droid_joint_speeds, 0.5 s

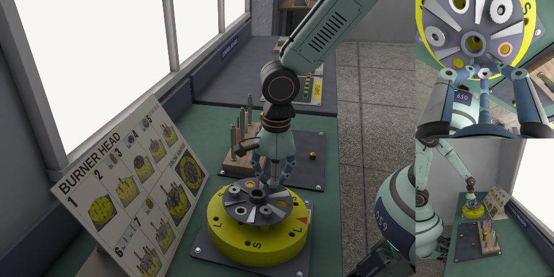R joints 9 10 126 2 36 92, 357 -55 965, 0 0 -100, -20 -98 0, 22, tips 0 -18 146, 16 9 146, -17 9 146. Torso joints 282. Base. Camera 542 529 1448, -5 -86 -51, -99 9 -5

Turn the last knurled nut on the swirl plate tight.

[0.00, -0.01, 0.01, 0.00, -0.01, 2.15, 0.95, 0.000, 0.000, 0.000, 0.000, 0.000, 0.000, 0.002, -0.002, -0.002, 0.000, 0.000, 0.000, 0.000]
